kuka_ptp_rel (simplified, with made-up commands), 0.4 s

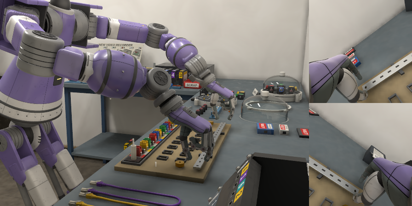R joints 94 47 -93 86 44 -47 60, 619 -225 55, 6 0 -100, 100 -1 6, 18, tips 15 23 124, 15 70 126, 6 43 74, -10 40 66. L joints 103 45 -106 85 46 -43 65, 620 223 54, 5 1 -100, -100 1 -5, 18, tips 15 -24 124, 15 -70 125, 7 -43 74, -10 -40 66. Torso joints 470. Base. Camera 797 -1075 384, -32 92 -21, 94 33 0

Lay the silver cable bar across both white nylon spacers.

R: PTP_REL {A1 -2.11, A2 -0.66, A3 0.08, A4 -1.61, A5 -1.84, A6 1.71, A7 0.78}
R: GRIP(18.3)
L: PTP_REL {A1 -2.53, A2 -0.74, A3 0.43, A4 -1.93, A5 -1.97, A6 1.99, A7 1.12}
L: GRIP(18.4)
